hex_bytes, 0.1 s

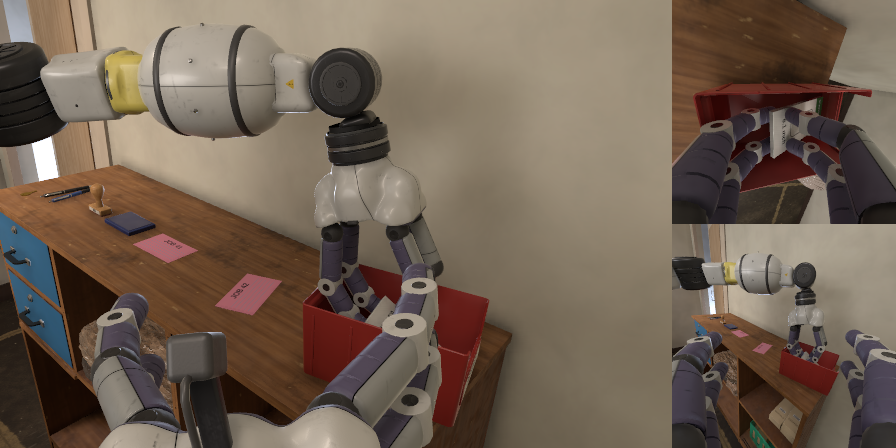R -34 246 334, 0 7 100, 99 -16 1, 202, tips 29 -117 235, 29 116 235, -29 116 235, -29 -116 235. L 97 418 618, 23 96 -12, 87 -26 -41, 11, tips 29 13 231, 29 -23 236, -29 -23 237, -29 16 231. Camera 1472, 2 41 91, 100 -5 0

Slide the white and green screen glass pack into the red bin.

8007FF80180080080000080080080080080080080080080080080080080381483184780A7F6E3880084280B8007C18078007BE80780082E80E
